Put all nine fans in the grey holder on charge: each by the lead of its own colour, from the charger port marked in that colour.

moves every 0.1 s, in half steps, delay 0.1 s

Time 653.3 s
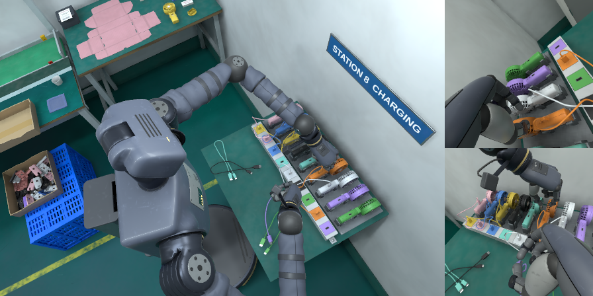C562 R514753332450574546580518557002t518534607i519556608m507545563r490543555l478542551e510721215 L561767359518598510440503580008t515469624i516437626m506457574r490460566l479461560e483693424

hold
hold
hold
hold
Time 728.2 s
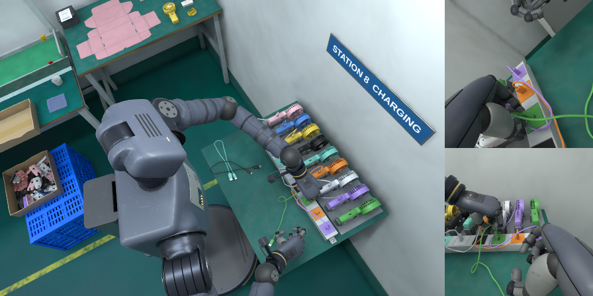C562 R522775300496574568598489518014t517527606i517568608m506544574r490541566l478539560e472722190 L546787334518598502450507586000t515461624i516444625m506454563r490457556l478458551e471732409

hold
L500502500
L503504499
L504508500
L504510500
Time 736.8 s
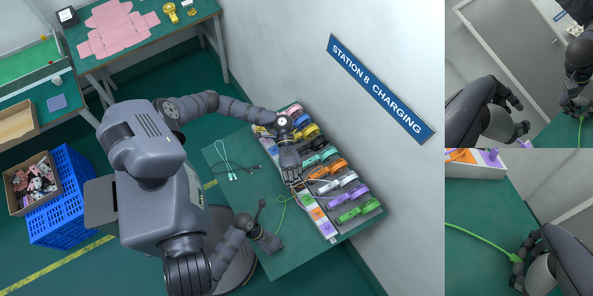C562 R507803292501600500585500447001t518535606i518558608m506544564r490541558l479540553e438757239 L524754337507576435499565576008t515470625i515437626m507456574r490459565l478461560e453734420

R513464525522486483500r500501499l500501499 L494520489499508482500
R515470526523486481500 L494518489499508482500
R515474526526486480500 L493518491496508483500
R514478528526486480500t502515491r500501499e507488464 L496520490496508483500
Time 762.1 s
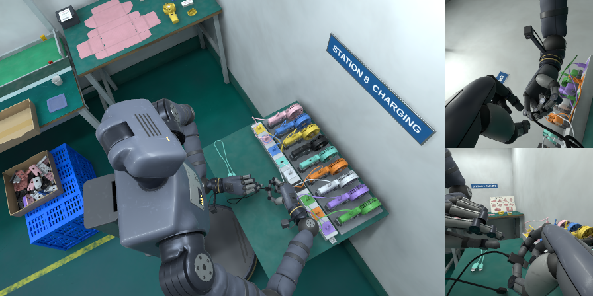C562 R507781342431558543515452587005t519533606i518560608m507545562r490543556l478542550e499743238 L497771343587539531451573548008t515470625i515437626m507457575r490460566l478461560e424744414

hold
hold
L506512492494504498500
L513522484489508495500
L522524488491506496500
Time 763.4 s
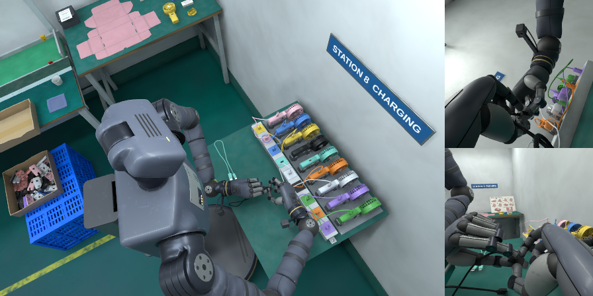C562 R507781342431558543515452587005t519533606i518560608m507545562r490543556l478542550e499743238 L504778341589538524455577545008t515470625i515437626m507457575r490460566l478461560e428747411

Li501506500
Lt500494500i501507500
Lt500495500i501506500
Lt500495500i501507500
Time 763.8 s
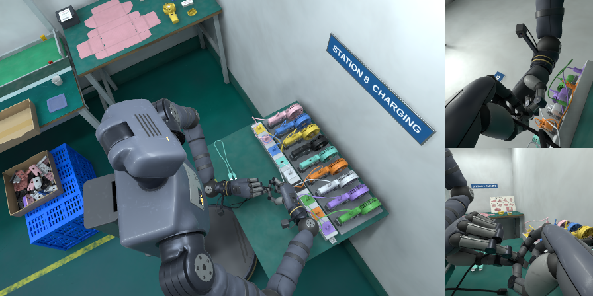C562 R507781342431558543515452587005t519533606i518560608m507545562r490543556l478542550e499743238 L504778341589538524455577545000t515465625i516442626m506457575r490460566l478461560e428747411

Lt500496498i500506498
Lt501489497i502513496m500500498r500500498l501499499
Lt501483495i503517494m500500497r500500497l501500497
Rt500506497i502490495l501500501 Lt501481494i503517494m500500497r500500497l501500497
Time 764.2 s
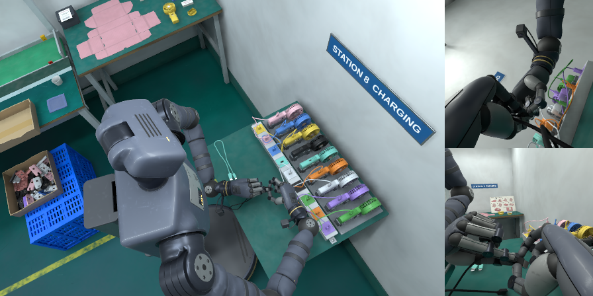C562 R507782342431558543515453587005t519533606i518560608m507545562r490543556l478542550e499743238 L504778340589538524455577545000t515464625i516446626m506457574r490460566l479461559e428747411

Rt500508496i502489494 Lm500500497r500500497l501500497
Rt500510495i503488493 Lm500500497r500500497
Rt500512494i503487492 Lm500500497r500500497l500500498
Rt500513493i502485491
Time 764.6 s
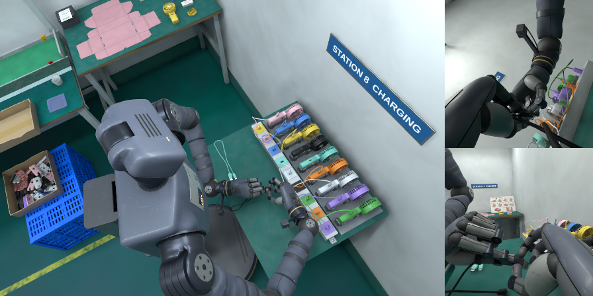C562 R507782342431558543515452587005t518533607i519559608m507545562r490543556l478542551e499743238 L504778340589538524455578545000t515464625i518447626m507456570r490460562l479461555e428747411

Rt501514492i499485490 Lm500500497r500499497l500500498
Rt503516492i499484490
Rt503512494i500486492 Lm500500497r500499497l500499498
Rt502508496i500491495
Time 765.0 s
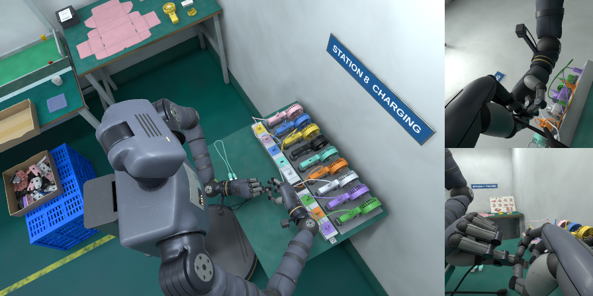C562 R507781342431558543515452587004t517533607i520559608m507545562r490543556l478542551e499743238 L504778341589538525455577545000t515464625i518447626m507456566r490459558l479461553e428747411

Rt501507496 Lm500499497r500499498l500499499
hold
Rt500504498i500495498
Rt499500500i499500500 Lr499499499l500499499
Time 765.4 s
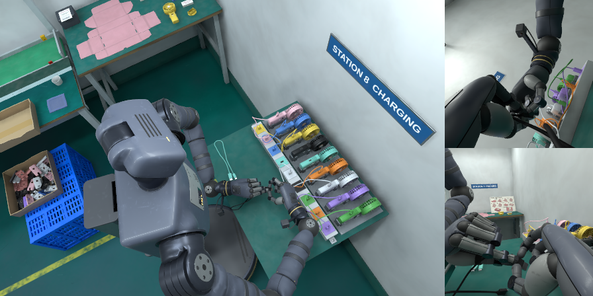C562 R507781342431558543515452587005t518532607i519559608m507545562r490543556l478542551e499743238 L504778341589538524455577545000t515464625i518447626m507455563r490458556l478459552e428747411

Rt500499500i500502500
Rt500497500i500503500
Rt500495500i499504500
Rt500493501i499508500m500499503r500499502l500499501
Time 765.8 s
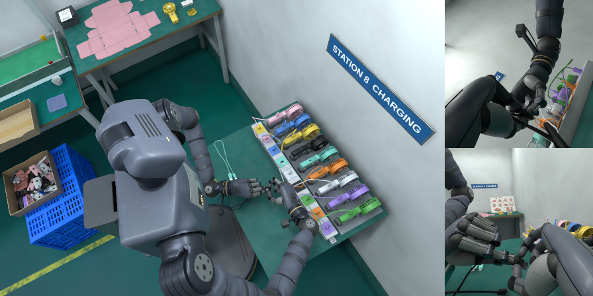C562 R507781342431558543515452587007t518531607i518561608m507545562r490543556l478542551e499743238 L504778341589538524455577545000t513464625i519447626m507455563r490457556l478458551e428747411

Rt499497499m500499506r500500504l501498505
Ri500503499m500500507r500499504l500499503
Rm500500506l501498503
Rm500500506r500497504l501498503
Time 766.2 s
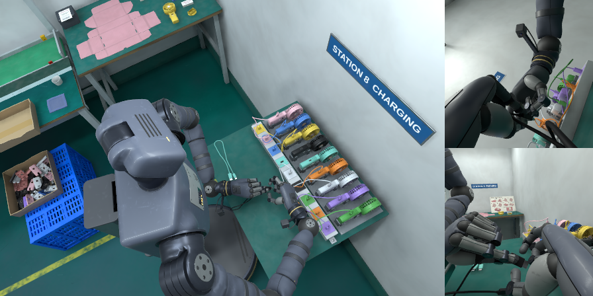C562 R507782342431558543515453587015t517526607i517568608m507544568r490543560l479540554e499743238 L504778341589538524455577545000t512463625i519447626m507455563r489457555l478458551e428747411

R507498499r500498504
R519496495r500499504l500500502
R535492489
R547490481r500500502l500500501e523484503
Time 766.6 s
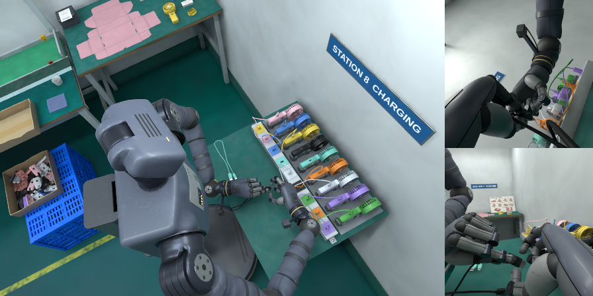C562 R509781342431558543515452587015t517526606i517567607m507544574r490540564l479538558e500743238 L504778341589538524455577545000t512463625i519447626m507455563r489457555l478458551e428747411

R556488469l500500501e527480498 L503494499500502504500
R563486457l500500501 L505484498502504512500
R567484450 L513480501504508521500
R565484447 L523484503505514528500
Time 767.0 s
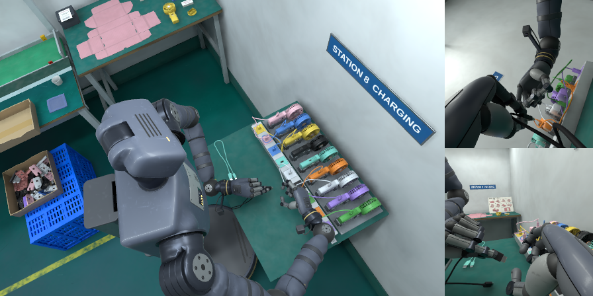C562 R521779335431558543515452587015t517526606i517567607m507544574r490540566l479539559e505739238 L505777340588541523453575546000t512463625i519447626m507455563r489457555l478458551e428746413

R560486449 L533488505507516531500
R553488457 L538490507508516534500e533468535
R538492471 L541492506508516534500e543466533
R518496488 L543494507508516534500e548464531
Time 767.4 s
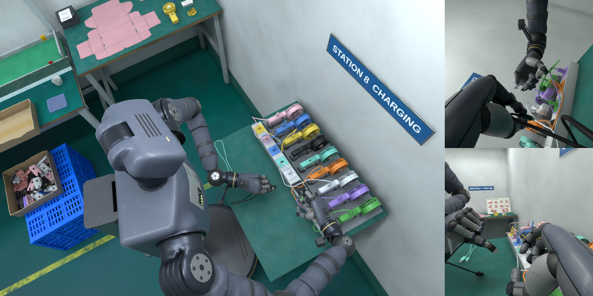C562 R534775324431558543515452587015t517526606i517567607m507544574r490540566l478539559e509735237 L511775341578560517442560555000t512463625i519447626m507455563r489457555l478458551e433739420

R503498499 L543496507507516535500e554460527
L544498508505516535500e562456524
L544500508506516533500e570450520
L544504508507516535500
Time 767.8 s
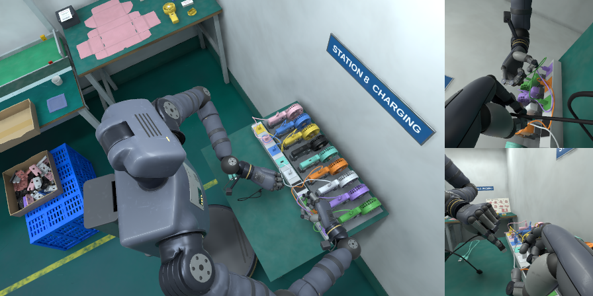C562 R536775323431558543515452587015t517526606i517567607m507544574r490540566l478539559e510734238 L520774343563577512436542565000t512463625i519447626m507455563r489457555l478458551e444731426

L546506509507516535500
L548506509507516535500
L548510509507516535500
L548514509507516535500
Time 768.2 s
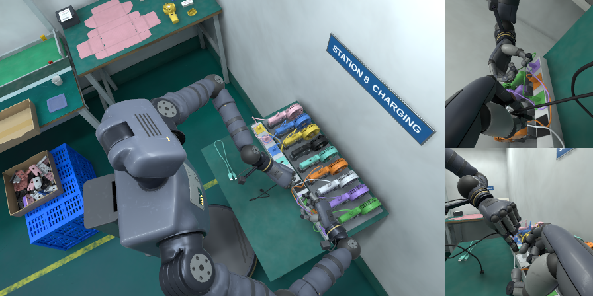C562 R536775323431558543515453587015t517526606i517567607m507544574r490540566l478539559e510734238 L530776345543590511437521575000t512463625i519447626m507455563r489457555l478458551e461718429

L546518509505514530500
L539524510504508521500
L527522509501504513500
L511510505
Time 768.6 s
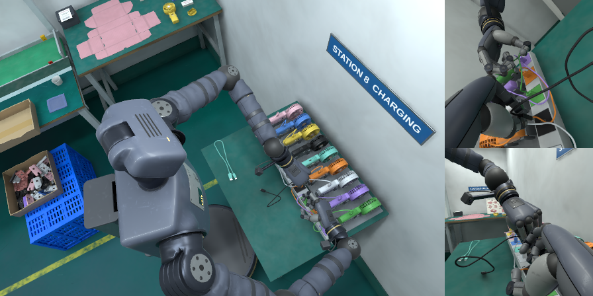C562 R536775323431558543515453587015t517526606i517567607m507544574r490540566l478539559e510734238 L539780347524596512442505581000t512463625i519447626m507455563r489457555l478458551e476705425

hold
hold
hold
hold
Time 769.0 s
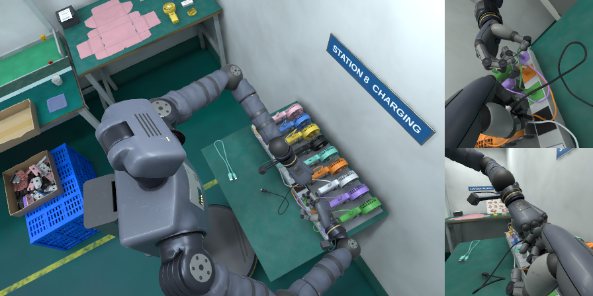C562 R536775323431558543515453587015t517526606i517567607m507544574r490540566l478539559e510734238 L540782347522597511442504582000t512463625i519447626m507455563r489457555l478458551e478704425

hold
hold
hold
hold
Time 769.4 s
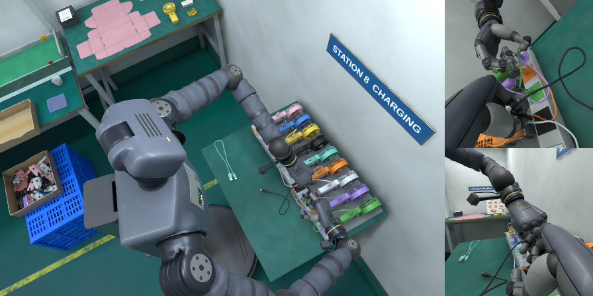C562 R536775323431558543515453587015t517526606i517567607m507544574r490540566l478539559e510734238 L540782347522597511442504582000t512463625i519447626m507455563r489457555l478458551e478704425

hold
hold
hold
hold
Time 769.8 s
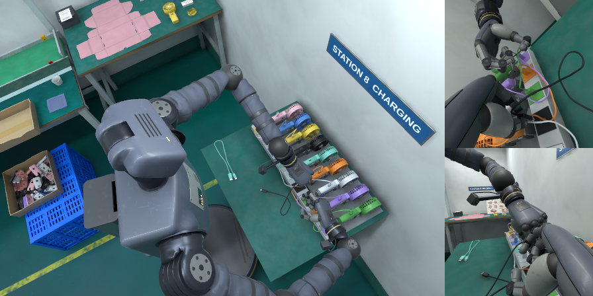C562 R536775323431558543515453587015t517526606i517567607m507544574r490540566l478539559e510734238 L540782347522597511442504582000t512463625i519447626m507455563r489457555l478458551e478704425

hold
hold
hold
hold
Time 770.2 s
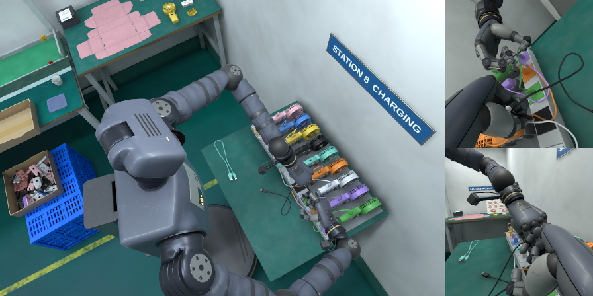C562 R536775323431558543515453587015t517526606i517567607m507544574r490540566l478539559e510734238 L540782347522597511442504582000t512463625i519447626m507455563r489457555l478458551e478704425

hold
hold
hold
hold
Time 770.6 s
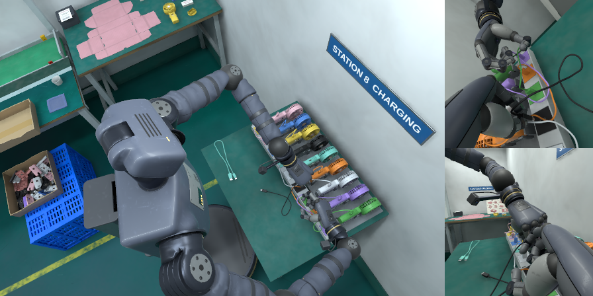C562 R536775323431558543515453587015t517526606i517567607m507544574r490540566l478539559e510734238 L540782347522597511442504582000t512463625i519447626m507455563r489457555l478458551e478704425

R490492487502508494500
R479484474505518489500
R471486466506524485500e449502409
R469492465507528483500e443500413
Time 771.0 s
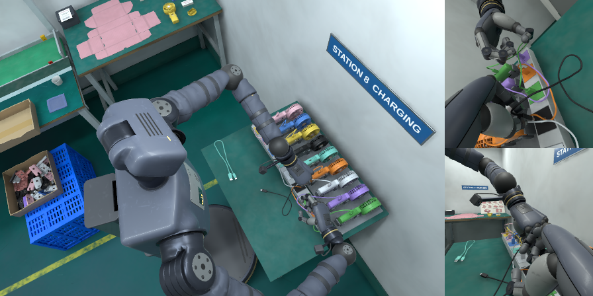C562 R534773320438560550519450584015t517526606i517567607m507544574r490540566l478539559e506735230 L540782348522597511442504582000t512463625i519447626m507455563r489457555l478458551e478704425

R468500467507528483500
R469502470507528483500
R467504469507530483500
R466504466507528483500
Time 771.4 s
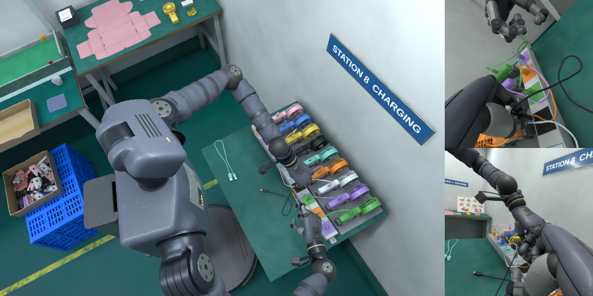C562 R528773313459564565530443576015t517526606i517567607m507544574r490540566l478539559e492734212 L540782347522597511442504582000t512463625i519447626m507455563r489457555l478458551e478704425

R466504466506522485500
R471502471505518489500
R484502482503510493500
hold
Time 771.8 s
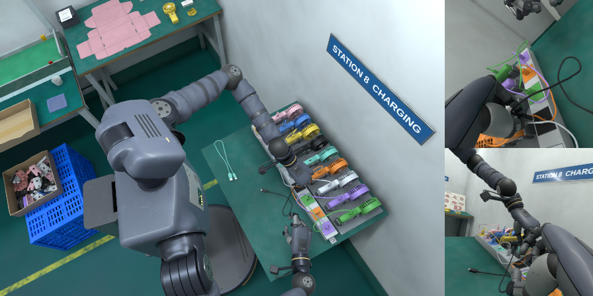C562 R522774306477565572535437569015t517526606i517567607m507544574r490540566l478539559e477734202 L540782347522597511442504582000t512463625i519447626m507455563r489457555l478458551e478704425

R499500502
hold
hold
L498500499
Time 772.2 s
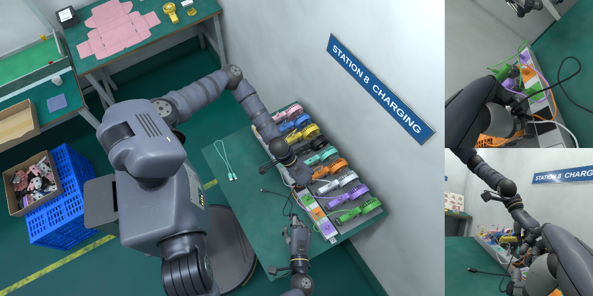C562 R522774306477565573535436568015t517526606i517567607m507544574r490540566l478539559e475734201 L540782347522597511442504582000t512463625i519447626m507455563r489457555l478458551e478704425

hold
R500500500 L500502500497494501500
L502504501492480503500
L502504501489472506500
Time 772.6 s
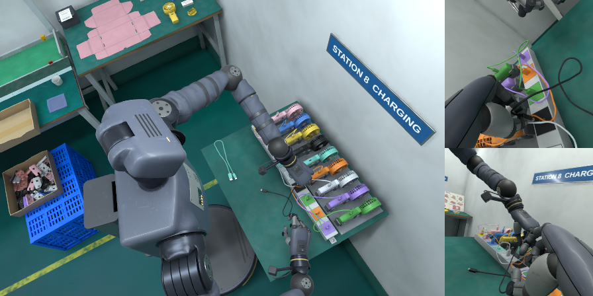C562 R522774306477565573535436568015t517526606i517567607m507544574r490540566l478539559e475734201 L540782347520597510439504579000t512463625i519447626m507455563r489457555l478458551e477705425

L499506502486470507500
L499508502490476504500
L498512499e494512498
L498514499
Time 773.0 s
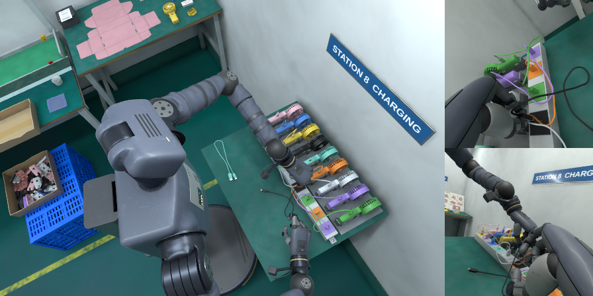C562 R522774306477565573535436568015t517526606i517567607m507544574r490540566l478539559e475734201 L540784347515599506425508566000t512463625i519447626m507455563r489457555l478458551e473712425

L500514500
L498512504
L496506509
L495504511
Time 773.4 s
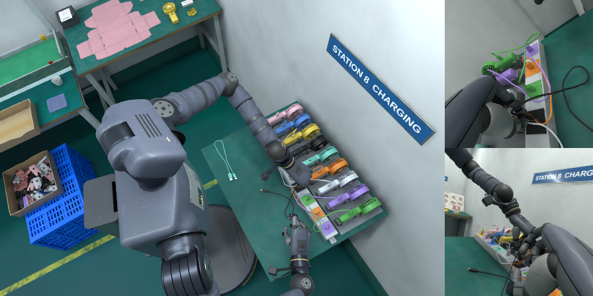C562 R522774306477565573535436568015t517526606i517567607m507544574r490540566l478539559e475734201 L540787348515599506425508566000t512463625i519447626m507455563r489457555l478458551e473713424

L496504509
L497504507
L498504504
L497504501
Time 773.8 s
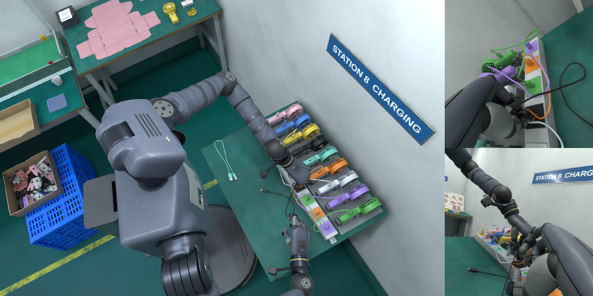C562 R522774306477565572535436568015t517526606i517567607m507544574r490540566l478539559e475734201 L539787350515599506425508566000t512463625i519447626m507455563r489457555l478458551e472713425

hold
L500500500
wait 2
L500500500498500499500
L500502500496498498500
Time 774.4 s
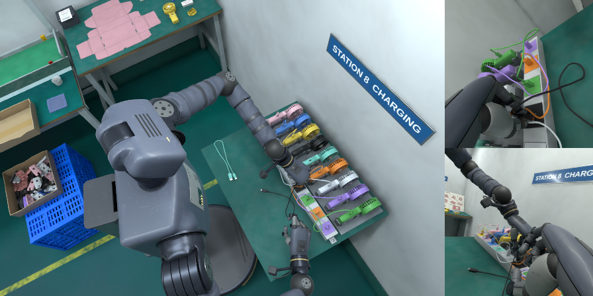C562 R522774306477565573535436568015t517526606i517567607m507544574r490540566l478539559e475734201 L539788350515599506425508566000t512463625i519447626m507455563r489457555l478458551e472713425

L501502498
L502502494
L502500490
L503500488
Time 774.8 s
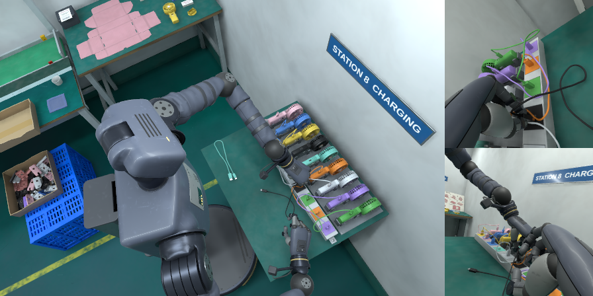C562 R522774306477565572535436568015t517526606i517567607m507544574r490540566l478539559e475734201 L539788349516599504425509565000t512463625i519447626m507455563r489457555l478458551e471714425

L502500486
L502500486
L502500486
L503500488
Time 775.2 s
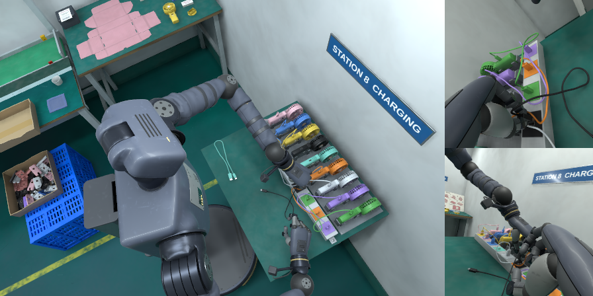C562 R522774306477565573535436568015t517526606i517567607m507544574r490540566l478539559e475734201 L540788346516599504425509565000t512463625i519447626m507455563r489457555l478458551e472715423

L502500490
hold
L500498504
L498498514
